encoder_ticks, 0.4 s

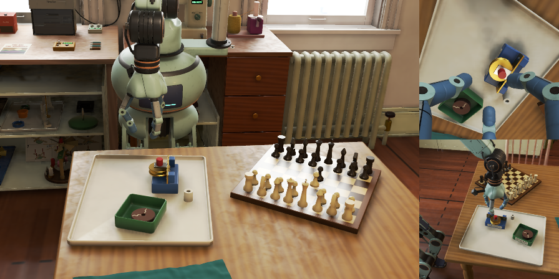R joints 5 33 94 1 45 -91, 519 -52 163, 0 -1 -100, 9 100 -1, 50, tips 0 -33 147, 29 17 146, -29 17 147. Torso joints 276. Base. Camera 1693 -67 702, -89 13 -43, 12 99 4
2110,2425,3114,2055,2565,1014,50,0,-33,147,29,17,146,-29,17,147,276,0,0,2048

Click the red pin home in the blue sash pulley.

done
